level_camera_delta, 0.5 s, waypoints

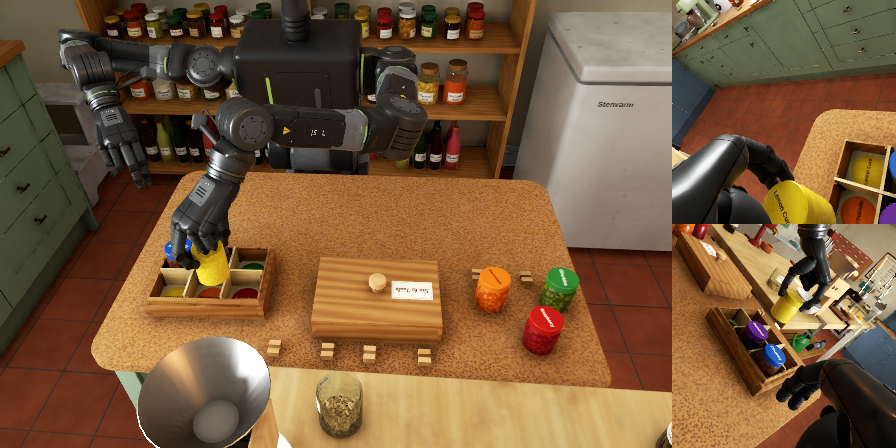R -422 598 858, 10 98 -18, 46 -21 -86, 63, tips 15 8 125, 24 85 126, 7 86 126, -10 40 66, -22 39 60. L -232 579 607, 0 100 0, 70 0 71, 45, tips 14 -15 124, 24 -75 125, 5 -75 125, -10 -43 56, -22 -42 51. Base. Camera 1590, -2 66 75, 100 3 0

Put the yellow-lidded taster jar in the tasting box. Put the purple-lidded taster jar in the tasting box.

R500500500t500500500i500500500m500500500r500500500l501500500 L420514521500508501485t502467491i498517497m501515495r500500500l501501500 B500500500
